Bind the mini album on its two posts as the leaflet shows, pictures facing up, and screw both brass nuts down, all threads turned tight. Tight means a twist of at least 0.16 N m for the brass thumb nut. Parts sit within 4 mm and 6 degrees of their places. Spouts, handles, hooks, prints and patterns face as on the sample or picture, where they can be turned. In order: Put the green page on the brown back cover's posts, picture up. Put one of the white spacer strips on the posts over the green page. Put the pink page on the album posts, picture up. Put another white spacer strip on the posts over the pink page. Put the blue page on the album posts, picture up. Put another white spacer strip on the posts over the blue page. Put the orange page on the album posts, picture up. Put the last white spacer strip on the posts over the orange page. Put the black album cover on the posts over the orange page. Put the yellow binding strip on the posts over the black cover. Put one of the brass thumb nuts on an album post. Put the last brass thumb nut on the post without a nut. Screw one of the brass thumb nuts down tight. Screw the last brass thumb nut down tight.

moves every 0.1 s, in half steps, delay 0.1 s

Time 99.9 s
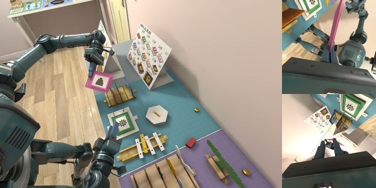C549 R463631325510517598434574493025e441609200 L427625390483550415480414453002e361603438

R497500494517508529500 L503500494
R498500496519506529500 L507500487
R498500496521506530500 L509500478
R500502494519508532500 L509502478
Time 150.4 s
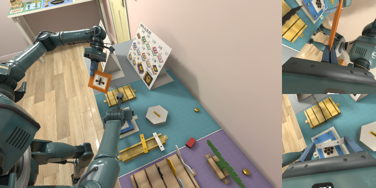C549 R462659359491577564599500514093e467586254 L428626393481563425463425446002e364598437

R470502526500466500500 L494496486482484519500
R477508522500472500500 L495496487486488515500
R482516516500480500500 L497498492488490510500
R489524509500490500500 L498498496
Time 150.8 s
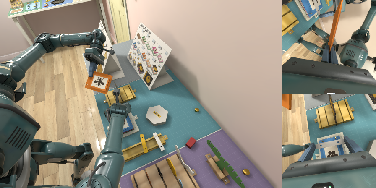C549 R457660364477577560593500536093e468595259 L427625390482552416478415452002e362601438

R496526504
R500520500
hold
R501500499500500500500
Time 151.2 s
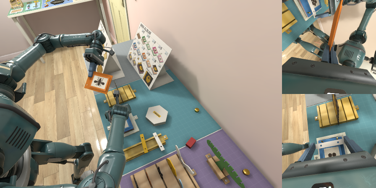C549 R456664365475577559592500538093e468599261 L427625390483550415480414454002e361601438

hold
R500500500
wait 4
R496498510
R492496520
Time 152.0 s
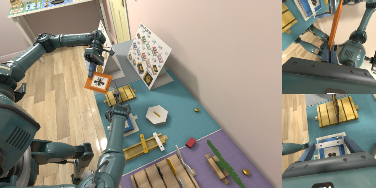C549 R456664365475577559592500539093e468599261 L427625390483550415480414454002e361601438

R494500521
R496506516
R497512509
R497514503
